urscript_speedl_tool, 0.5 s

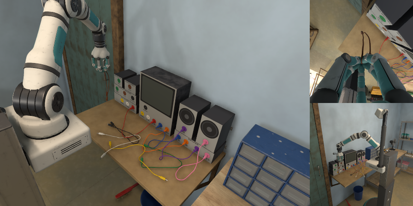R -293 536 1154, 0 100 0, 55 0 -84, 3, tips 0 -10 144, 10 -4 143, 6 8 144, -5 6 143, -9 -4 143. Base. Camera 853, 4 55 83, 100 -7 0

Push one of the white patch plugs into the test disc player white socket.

speedl(in_tool([0.000, 0.000, 0.000, 0.00, 0.00, 0.00]), a=5)
rq_move(255)
set_thumb([0.000, 0.000, 0.000])
set_index([0.000, 0.000, 0.000])
set_middle([0.000, 0.000, 0.000])
set_ring([0.000, 0.000, 0.000])
set_little([0.000, 0.000, 0.000])
set_base([0.000, 0.000, 0.000])
